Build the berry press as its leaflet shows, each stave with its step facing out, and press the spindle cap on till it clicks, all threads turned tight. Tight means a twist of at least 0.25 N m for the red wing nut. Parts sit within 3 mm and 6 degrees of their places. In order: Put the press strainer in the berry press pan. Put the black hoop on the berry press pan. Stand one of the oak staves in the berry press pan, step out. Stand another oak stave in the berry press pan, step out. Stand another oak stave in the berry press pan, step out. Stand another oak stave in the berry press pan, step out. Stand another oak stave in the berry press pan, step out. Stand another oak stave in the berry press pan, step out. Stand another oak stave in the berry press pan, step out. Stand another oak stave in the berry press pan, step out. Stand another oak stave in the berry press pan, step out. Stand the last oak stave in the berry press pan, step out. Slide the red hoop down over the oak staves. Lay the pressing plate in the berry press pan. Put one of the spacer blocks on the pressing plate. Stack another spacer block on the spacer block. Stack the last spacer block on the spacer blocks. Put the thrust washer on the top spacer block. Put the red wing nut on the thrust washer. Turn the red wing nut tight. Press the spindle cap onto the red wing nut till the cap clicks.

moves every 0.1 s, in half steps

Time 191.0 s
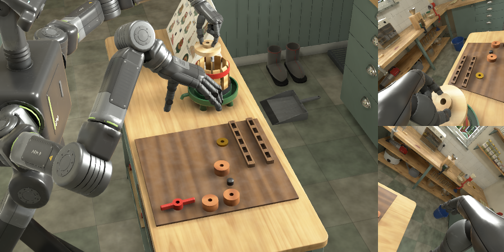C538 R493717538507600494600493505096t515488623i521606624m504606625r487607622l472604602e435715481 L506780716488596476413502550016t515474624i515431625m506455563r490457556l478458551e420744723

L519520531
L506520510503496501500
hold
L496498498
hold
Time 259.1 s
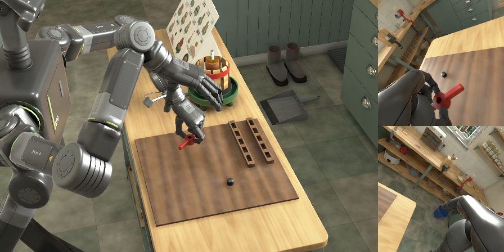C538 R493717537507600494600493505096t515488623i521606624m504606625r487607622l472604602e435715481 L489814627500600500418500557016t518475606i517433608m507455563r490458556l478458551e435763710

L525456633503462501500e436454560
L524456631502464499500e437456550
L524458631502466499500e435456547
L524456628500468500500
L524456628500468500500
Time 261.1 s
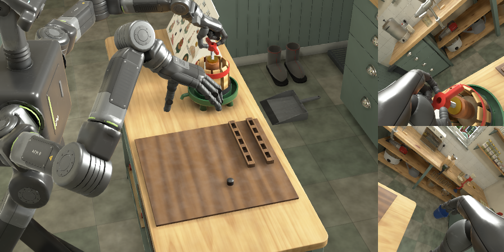C538 R493717538507600494600493505096t515488623i521606624m504606625r487607622l472604602e435715481 L510789722499600501405500469016t518475606i517433608m507455563r490458556l478458551e409745727

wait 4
L497494495
hold
hold
hold
L499496498
L498498497
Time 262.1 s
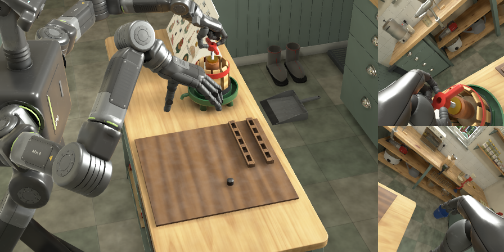C538 R493717538507600494600493505096t515488623i521606624m504606625r487607622l472604602e435715481 L510789722499600502405500469016t518475606i517433608m507455563r490458556l478458551e409745727

L497500495501500497500
L497504495
L498506497
L499508498
L497508499
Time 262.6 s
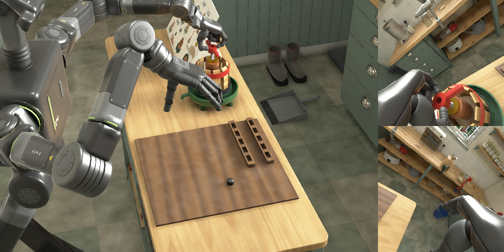C538 R493717538507600494600493505096t515488623i521606624m504606625r487607622l472604602e435715481 L510791722500600502405501469016t518475606i517433608m507455563r490458556l478458551e408746727

L497508499
L496508498t500493498i502509496r500499500
L498508497
L498506497
L499506498
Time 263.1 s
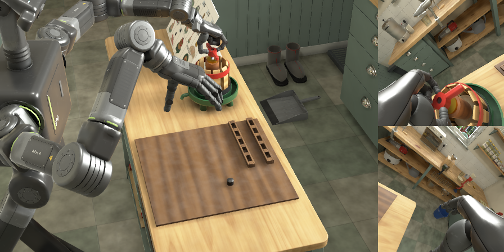C538 R493717538507600494600493505096t515488623i521606624m504606625r487607622l472604602e435715481 L510794722500600502405501469016t517475607i518433608m507455563r490457556l478458551e408746727

L497508499
L496508498e498494501
L496508498
L499506498
L499508498
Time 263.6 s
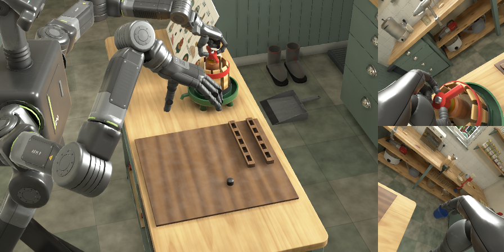C538 R493717538507600494600493505096t515488623i521606624m504606625r487607622l472604602e435715481 L510797722500600502405501469016t517475607i518433608m507455563r490457556l478458551e408746727

hold
L498496497
hold
hold
hold
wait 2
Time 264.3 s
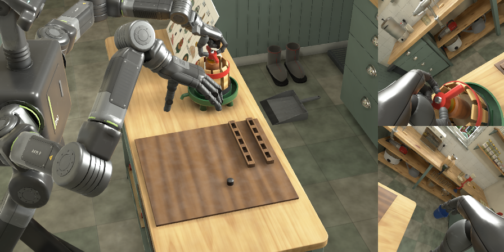C538 R493717538507600494600493505096t515488623i521606624m504606625r487607622l472604602e435715481 L510797722500600502405501469016t517475607i518433608m507455563r490457556l478458551e408746727

L498496497500528500500
L498496497500556500500
L496496498500576500500
L496496498500582500500
L496496498500582500500
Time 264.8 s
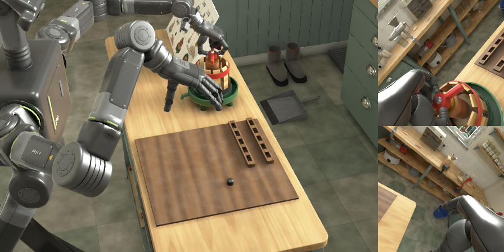C538 R493717538507600494600493505096t515488623i521606624m504606625r487607622l472604602e435715481 L510797722500600502401500515016t517475607i518433608m507455563r490457556l478458551e408746727

L496496498500578500500
L496494498500566500500
L496494498500538500500
hold
hold
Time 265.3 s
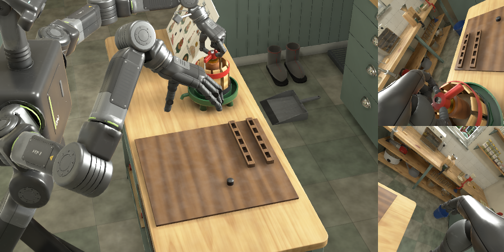C538 R493717538507600494600493505096t515488623i521606624m504606625r487607622l472604602e435715481 L510797722500600501417500556016t517475607i518433608m507455563r490457556l478458551e415749725

L496496498t500494498i501508497
Lt500497499i500503499
Lt500501500i500499500
hold
Lt500502500i500498500
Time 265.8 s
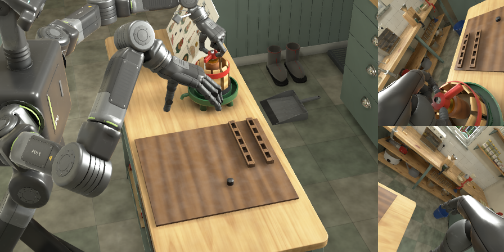C538 R492717538507600494600493505096t515488623i521606624m504606625r487607622l472604602e435715481 L510797722500600501417500555018t517476607i517431608m507455563r490457556l478458551e415749725

Lt500503500i500498500
Lt500505500i500495500m500500501
Lt498507500i499492499m500501505r500502504l500501501
Lt499505500i499494499m500502507r500501504l501502505
Lm500502508r500500505l500502504
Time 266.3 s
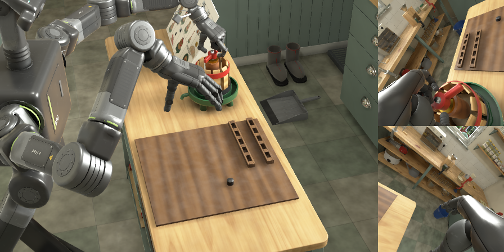C538 R493717538507600494600493505096t515488623i521606624m504606625r487607622l472604602e435715481 L510797722500600501417500555029t516483607i516423607m507457568r490459560l478460554e415749725

Lm500500506r500501505l501502504
L497482499m500499504r500501505l501501505
L497466499r500501503
L497454499r500500502
L498456497m500500501
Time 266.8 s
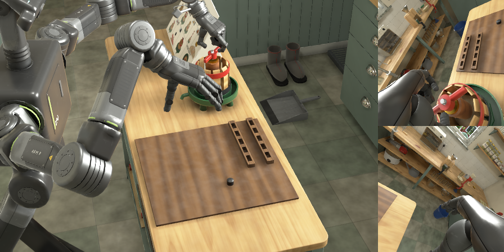C538 R493717538507600494600493505096t515488623i521606624m504606625r487607622l472604602e435715481 L510791722501600501417500555029t516483607i516422607m507456574r490460565l479461559e415748725

L498470497501500502500
hold
hold
hold
hold
L496496498t502499501i500499501
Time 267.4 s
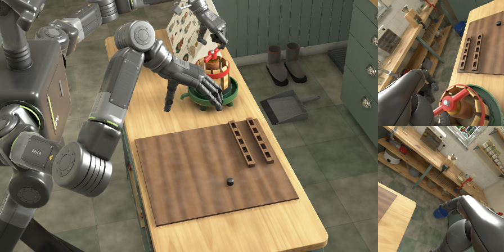C538 R493717538507600494600493505096t515488623i521606624m504606625r487607622l472604602e435715481 L510789722500600502417499555029t516483607i516422607m507456574r490459566l479461559e416747725

Lt522488504i499486506m499500511r500500502
Lt544468499i502466507m498480541r499498525l500502509
Lt549449485i504446494m497430548r495463552l494485536
Lt530438471i510455486m499398517r492410538l485446542
Lt498442467i508475486m500418489r494405507l478419515
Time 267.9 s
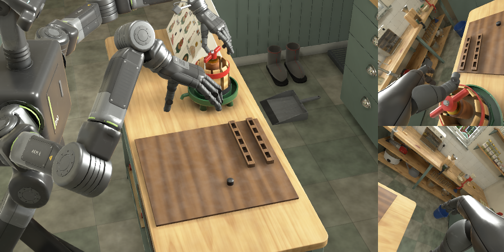C538 R493717538507600494600493505096t515488623i521606624m504606625r487607622l472604602e435715481 L510789722500600502417499555040t574423590i523365604m504372621r483397621l468429605e415747725

Lt484463478i506490492l485436492
Lt487485491i502498499l494473486
Lt496502503i496514513m500514509r500501501l501495496
Lt496518511i491545527m499560517r501532515l503514509
Lt486532514i491574524m501594490r505580505l510551511
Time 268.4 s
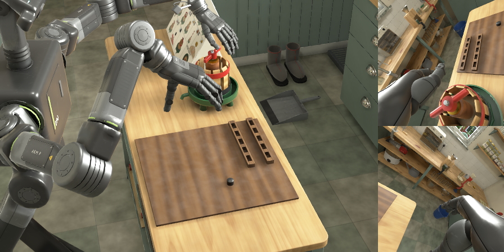C538 R493717538507600494600493505096t515488623i521606624m504606625r487607622l472604602e435715481 L510789722500600502417499555002t556409584i519389621m504395625r484383616l461392598e415747725

Lt473542506i497576509m502581456r507590464l516574484
Lt469540495i500547499m501541453r505559448l513557462
Lt479526493i501517497m500509474r502518464l511524461
Lt489513497i500505499m501501493
Lt495504498i500506498m501500497r500500495l501500493
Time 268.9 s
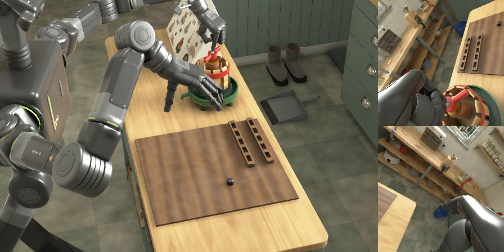C538 R493717538507600494600493505096t515488623i521606624m504606625r487607622l472604602e435715481 L510788722500600502417499555000t523454582i517449626m506456576r490460571l477462562e416747725

L504494500498500497500t497502498i500506498
L520484502491500489500m500500499
L535484495487500482500
L538502474485500479500i500501500
L524526455487500482500i500499501
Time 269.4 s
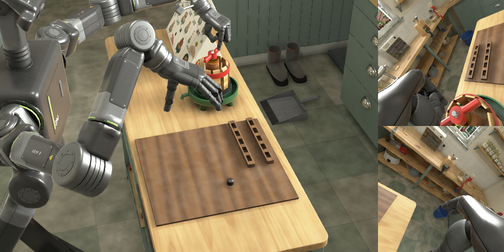C538 R493717538507600494600493505096t515488623i521606624m504606625r487607622l472604602e435715481 L517788719511599492417514555000t521456580i517453624m506456574r490460566l477461560e418749724

L491538447493500488500e466504514
L456534454
L423518474
L412504505
L422496541
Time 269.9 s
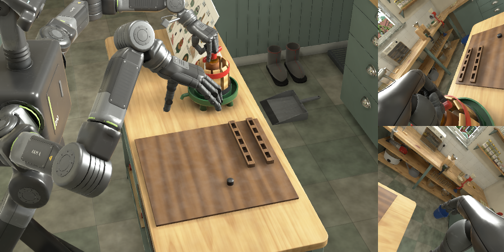C538 R492717538507600494600493505096t515488623i521606624m504606625r487607622l472604602e435715481 L503794713515598491418518554000t521456580i517450625m506456574r490460566l477461560e403746729

L446498568
L483498583
L519498582
L557498566
L577498538i500502499
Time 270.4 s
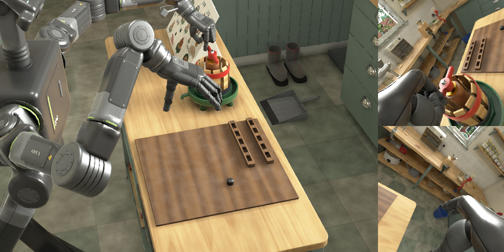C538 R492717538507600494600493505096t515488623i521606624m504606625r487607622l472604602e435715481 L506794732515598490418518554000t521456580i518453624m506456574r490460566l477461560e405747728

L588498498i500502500
L579498461
L558496430e543500483
L525496414e497494502
L484496412
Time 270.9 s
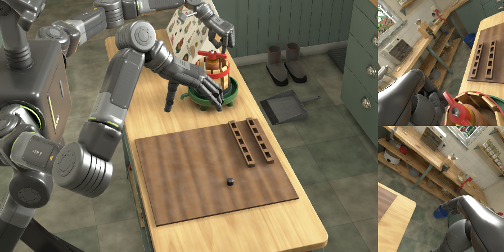C538 R493717538507600494600493505096t515488623i521606624m504606625r487607622l472604602e435715481 L520794720515598491418517554000t521456580i518456623m506456574r490460566l477461560e420751722

L449498424i499498501
L421496452
L412498486i499498501
L415498526i499498500
L436498556
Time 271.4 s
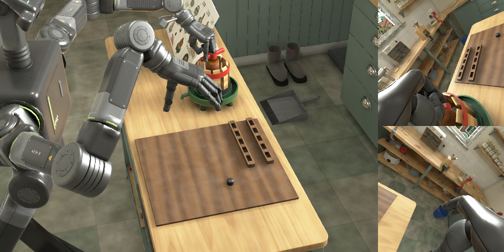C538 R492717538507600494600493505096t515488623i521606624m504606625r487607622l472604602e435715481 L501795715515598491418518554000t521456580i517452625m506456574r490460566l477461560e401744729

L467498581
L503498585i499497500
L541498576
L571498551
L586500513i499496501
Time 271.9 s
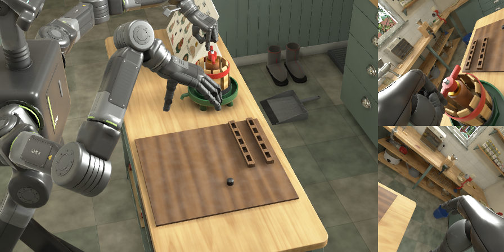C538 R492717538507600494600493505096t515488623i521606624m504606625r487607622l472604602e435715481 L508795733515598490418518554000t521456580i517453624m506456574r490460566l477461560e409748727

L586498476e590514464
L570496441e557504475
L538494420
L500496411i499495501
L463496420i499494502
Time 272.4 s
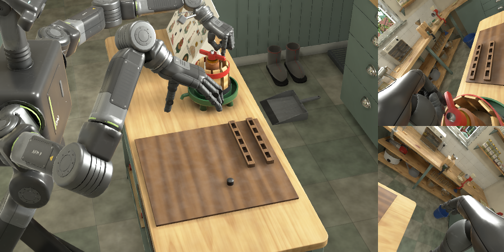C538 R493717538507600494600493505096t515488623i521606624m504606625r487607622l472604602e435715481 L519795717515599491418517554000t521456580i517453624m506456574r490460566l477461560e419750723

L430496439
L415498472
L412498509
L426498543
L453498573i500501500
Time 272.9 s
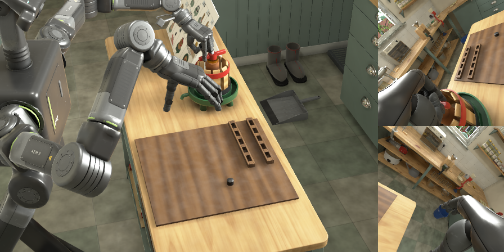C538 R492717538507600494600493505096t515488623i521606624m504606625r487607622l472604602e435715481 L500795717515598491418518554000t521456580i516446626m506456574r490460566l477461560e399744730

L488498584
L527498582i500503499
L558498561i500504499
L580498528i500504499e602532468
L586498492i500502499e599520463
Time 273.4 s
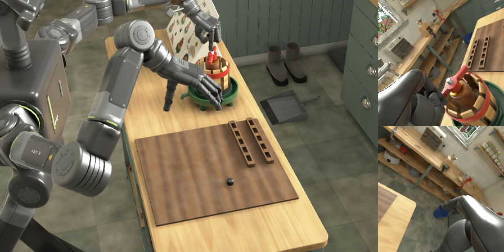C538 R492717538507600494600493505096t515488623i521606624m504606625r487607622l472604602e435715481 L511795733515598490418518554000t521456580i517453624m506456574r490460566l477461560e412749726

L580496454e575508469
L554496427i499500500e535506484
L516496411i500499500e487502506
L476496414e451490523
L440498429i500499500
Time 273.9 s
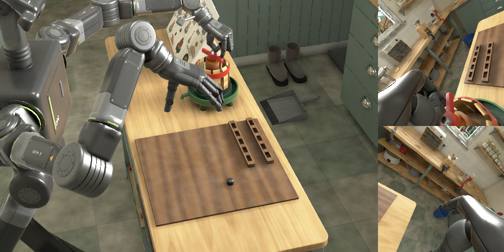C538 R493717538507600494600493505096t515488623i521606624m504606625r487607622l472604602e435715481 L517795715515599491418517555000t521456580i518455623m506456574r490460566l477461560e417750724

L420498457i499498501
L410498494i499498501
L420496530
L441496564
L473498579i500501500
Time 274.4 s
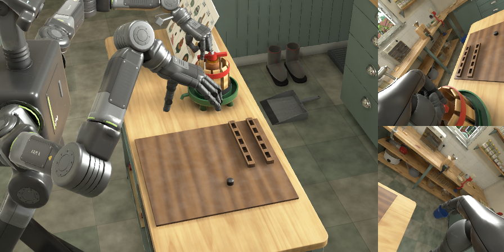C538 R492717538507600494600493505096t515488623i521606624m504606625r487607622l472604602e435715481 L499795720515598491418518554000t521456580i517450625m506456574r490460566l477461560e398743730

L512498584
L545500571i500501499
L575498546i500502499
L588498510i500502499
L583498468i500501500
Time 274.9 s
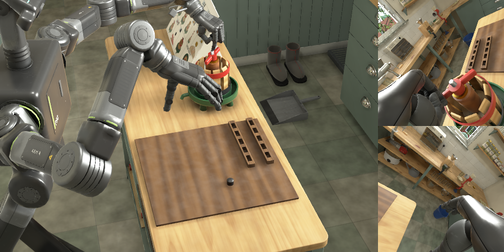C538 R493717538507600494600493505096t515488623i521606624m504606625r487607622l472604602e435715481 L514796732515598490418518554000t521456580i518455623m506456574r490460566l477461560e415750725

L565498437
L531496416i500501499e506496499
L497496415i500501499
L469496430
L456498452
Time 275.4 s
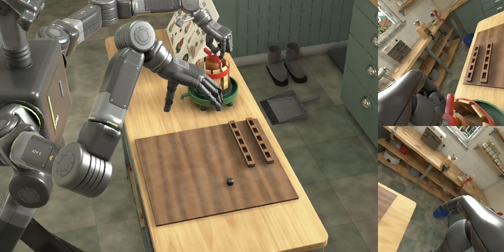C538 R493717538507600494600493505096t515488623i521606624m504606625r487607622l472604602e435715481 L518796715515598491418517554000t521456580i518457622m506456574r490460566l477461560e416749724

L459498471
L469498484i500501500
hold
Li500503499
Li501506498
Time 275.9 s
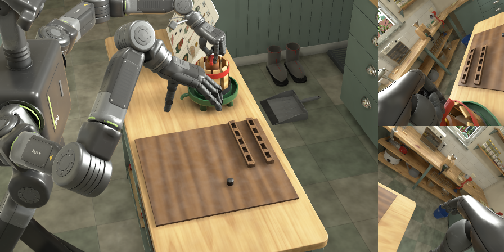C538 R493717538507600494600493505096t515488623i521606624m504606625r487607622l472604602e435715481 L512796711515598491418518554000t521456580i518455623m506456574r490460566l477461560e409747727

Li501506497
hold
L492498498i501504498
L487496498i501504498
L485496498i501505498
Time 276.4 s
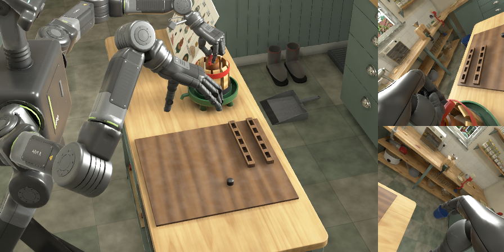C538 R493717538507600494600493505096t515488623i521606624m504606625r487607622l472604602e435715481 L511796711515598490418518554000t521456580i518456623m506456574r490460566l477461560e409747727

L485496498
L483496499i501506498
L483496499i501506497
L483496499
L484498500i500504498
